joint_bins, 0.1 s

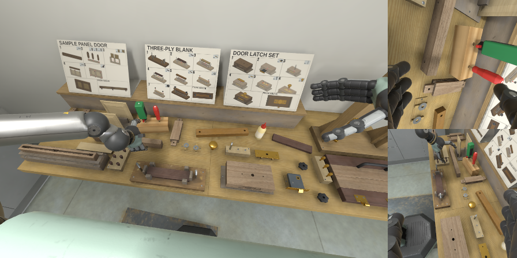R joints 123 90 -99 118 -65 48 148, 434 -278 1347, 15 79 -59, 99 -15 6, 126, tips 0 -75 145, 23 74 147, 0 74 147, -23 74 147. L joints 83 67 -111 126 -44 -52 -35, 519 314 1029, 62 12 -78, 75 20 63, 110, tips 0 65 145, 23 -62 147, 0 -62 147, -23 -63 147. Torso joints 895. Base. Head 7 52. Camera 128 9 1620, 61 8 -79, 12 -99 0

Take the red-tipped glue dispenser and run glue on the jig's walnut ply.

127 127 128 127 130 127 128 255 128 128 128 128 128 128 128 128 128 128 128 128 128 128 128 128 128 128 128 223 128 128 128 128 128 128 128 128 128 128 128 128 128 128 128 128 128 128
